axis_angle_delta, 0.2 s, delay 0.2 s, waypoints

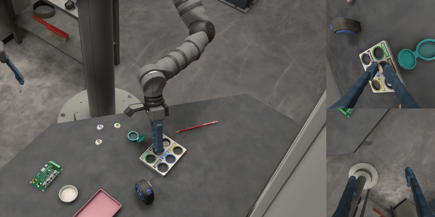R 510 -307 995, 0 0 -100, 19 -98 0, 124. L 686 213 834, 52 9 -85, -83 -14 -53, 15. Camera 1432 63 2048, -60 12 -79, 10 99 7

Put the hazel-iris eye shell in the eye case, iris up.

right position: 0.0 0.0 0.0
left position: -1.0 -0.1 0.4; rotation: -0.05 0.85 0.53 0.9; gripper: 2.1
